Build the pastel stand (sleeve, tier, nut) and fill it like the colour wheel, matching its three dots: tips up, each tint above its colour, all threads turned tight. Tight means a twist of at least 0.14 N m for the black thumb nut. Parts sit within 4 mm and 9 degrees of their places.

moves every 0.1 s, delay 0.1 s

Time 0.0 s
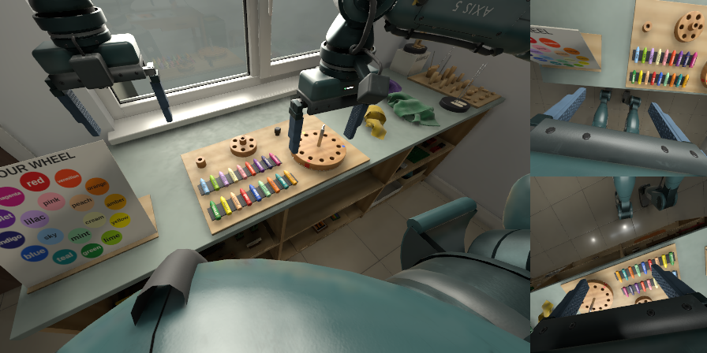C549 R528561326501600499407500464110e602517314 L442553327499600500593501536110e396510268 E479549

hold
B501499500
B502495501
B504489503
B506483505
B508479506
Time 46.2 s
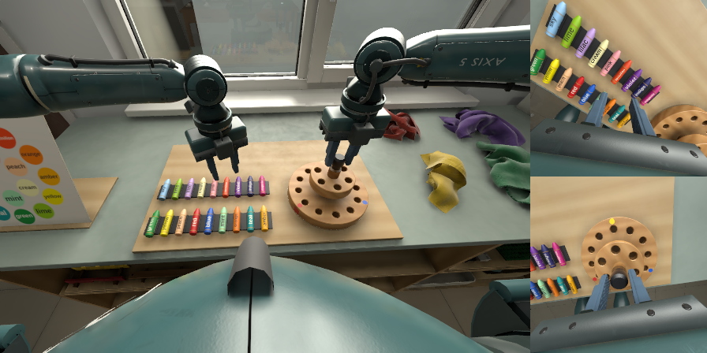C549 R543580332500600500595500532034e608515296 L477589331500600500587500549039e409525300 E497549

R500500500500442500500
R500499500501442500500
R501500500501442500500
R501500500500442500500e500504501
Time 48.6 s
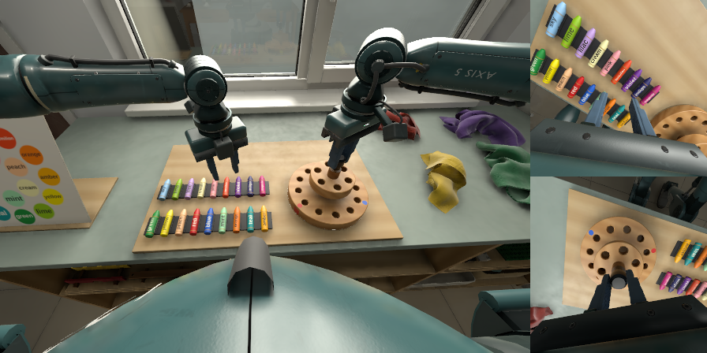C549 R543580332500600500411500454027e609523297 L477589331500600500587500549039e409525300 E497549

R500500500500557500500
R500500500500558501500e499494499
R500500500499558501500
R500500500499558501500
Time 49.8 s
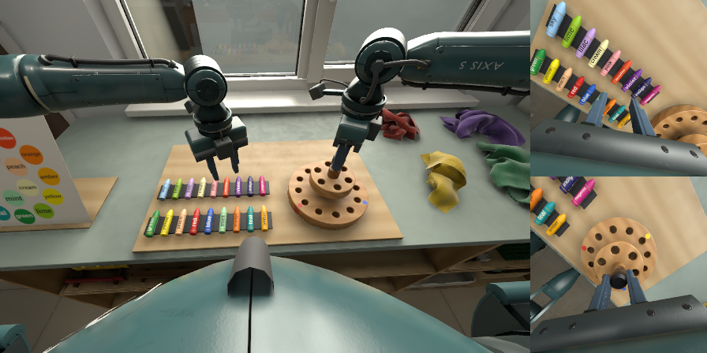C549 R543580332500600500559500581027e608517296 L477589331500600500587500549039e409525300 E497549

R499500500499558501500e500493498
R499500500499558501500
R499500500499558501500
R499500500499558501500
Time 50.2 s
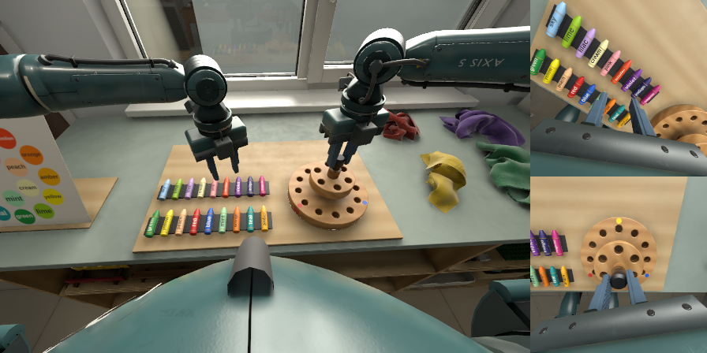C549 R543581332500600500598500518027e608515296 L477589331500600500587500549039e409525300 E497549

R499500499500558501500e499493498
R499500499500558501500
R499500499499558501500
R499501499499558501500e497493499
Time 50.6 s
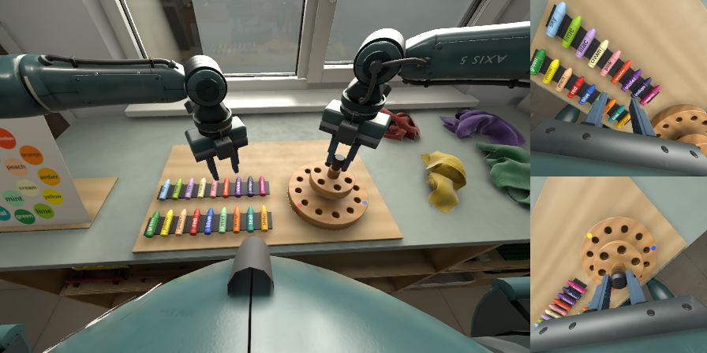C549 R543581332501600500578500437027e607512295 L477589331500600500587500549039e409525300 E497549

R499501499500558501500
R499501499500556501500
R499501499499549501500
R499501499499540501500
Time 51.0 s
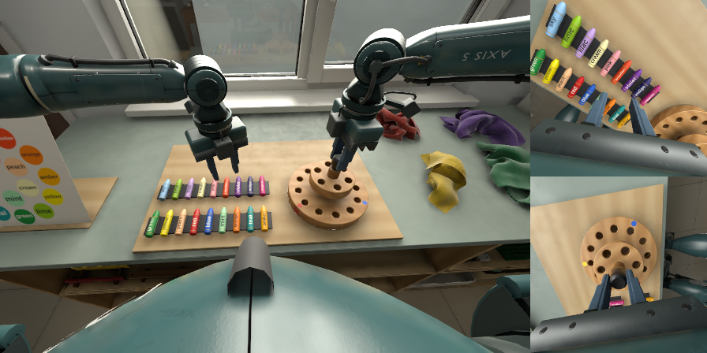C549 R543581332500600500505500400027e606509294 L477589331500600500587500549039e409525300 E497549

R499501499499523500500e497495500
hold
hold
R499500499500484501510
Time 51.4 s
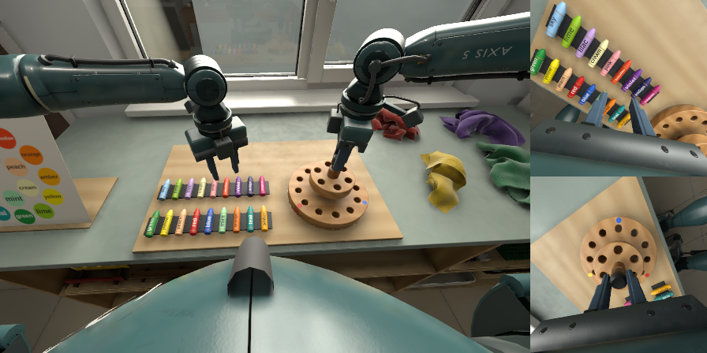C549 R543581332500600500477500403027e605508294 L477589331500600500587500549039e409525300 E497549

R499500499500467500507
R499500500500454500500
R500501500500446500500
R500500500500443500500e502506501
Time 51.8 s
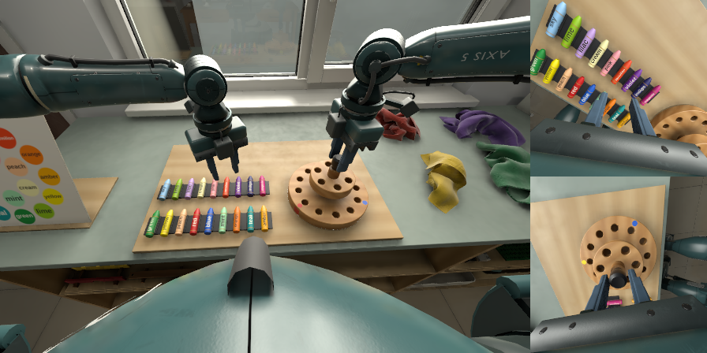C549 R543581332500600500538500408034e607511295 L477589331500600500587500549039e409525300 E497549

R501500500500442500500
R500500501501442500500
R500501500501442500500e502505501
R500500500501442500500
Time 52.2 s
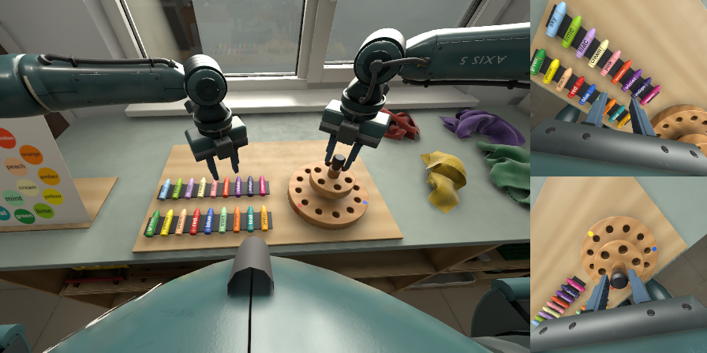C549 R543581332500600500595500469034e607513295 L477589331500600500587500549039e409525300 E497549

R500499500501442500500
R501500500500442500500
R500500500500442500500e500504501
R500500500501443500500
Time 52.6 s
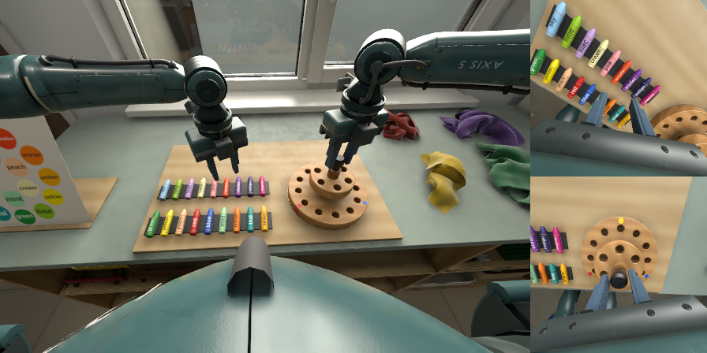C549 R543581332500600499585501552034e608516296 L477590331500600500587500549039e409525300 E497549

R500500500501443500500
R500500500501442500500
R500500500500442500500e500504501
R500500500500442499500
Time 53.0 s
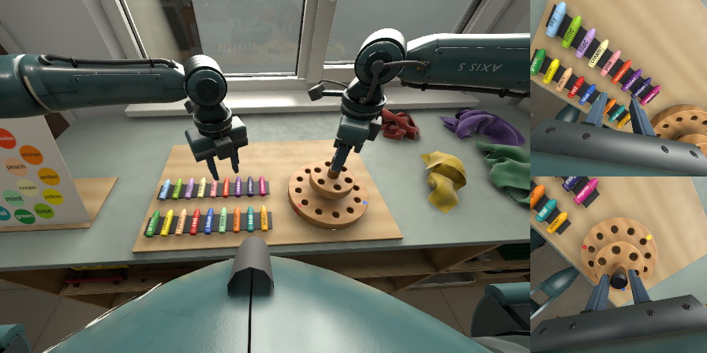C549 R543581332500600500516500599034e609518296 L477589331500600500587500549039e409525300 E497549

R500500500501442500500
R500500500501442500500e502504500
R501500500501442500500
R500500500500442500500
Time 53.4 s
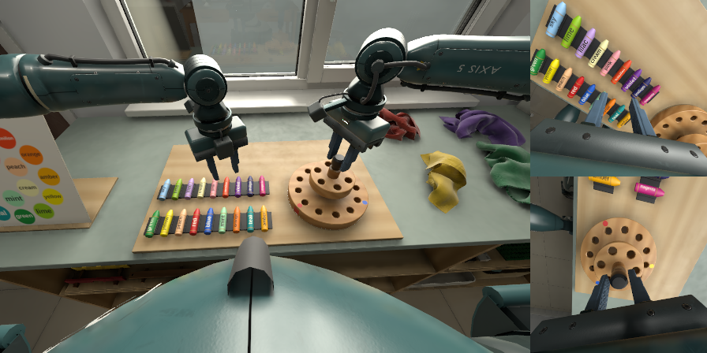C549 R543581332500600500436500576034e609520296 L477589331500600500587500549039e409525300 E497549

R500501500500442499500e500503501
R500500501501442499500
R500500500501442500500
R500500500500442500500
